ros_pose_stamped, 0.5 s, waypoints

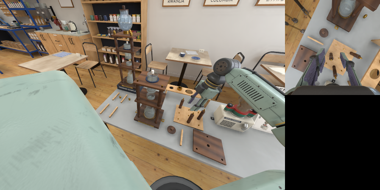R 687 144 198, -15 17 -97, 60 80 4, 46. Base. Head 48 42. Camera 212 62 616, 50 55 -67, 74 -67 0
pose: {position: {x: 0.6873, y: 0.1439, z: 0.1985}, orientation: {x: -0.312, y: -0.943, z: -0.056, w: 0.099}}
gripper: {position: 0.0456}
base: {forward: 0.0000, left: 0.0000, turn_left: 0.000}
head: {pan: 0.833, tilt: 0.730}

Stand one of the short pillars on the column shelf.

pose: {position: {x: 0.7132, y: 0.1250, z: 0.1484}, orientation: {x: -0.413, y: -0.894, z: -0.073, w: 0.156}}
base: {forward: 0.0002, left: 0.0001, turn_left: 0.000}
head: {pan: 0.830, tilt: 0.730}
